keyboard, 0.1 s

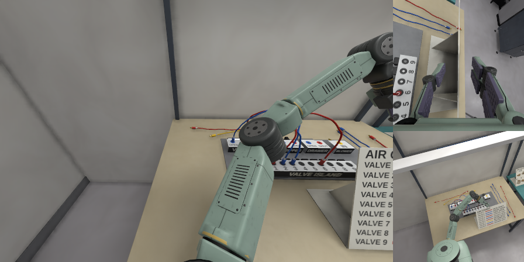R 606 203 307, 61 68 -40, -1 -49 -87, 50. Base. Camera 516, 0 57 82, 100 0 0

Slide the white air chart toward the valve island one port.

> d7 f8 s5 x10
